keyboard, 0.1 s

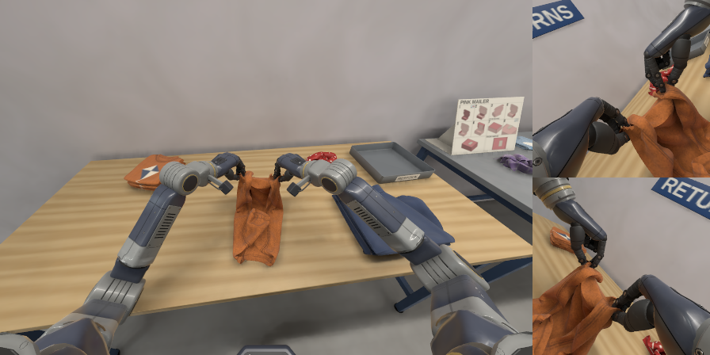R 44 404 481, -28 88 39, -51 -47 71, 0, tips 15 36 125, 24 50 126, 7 52 126, -10 43 56, -22 42 51. L -97 404 488, 23 88 42, -42 47 -77, 0, tips 17 -40 124, 25 -55 125, 6 -47 124, -10 -43 56, -22 -42 51. Base. Head 0 40. Camera 1386, 0 65 76, 100 0 0

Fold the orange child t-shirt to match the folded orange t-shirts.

R> d1 r1 s6 i1 j1 L> a1 r1 s6 i1 l1
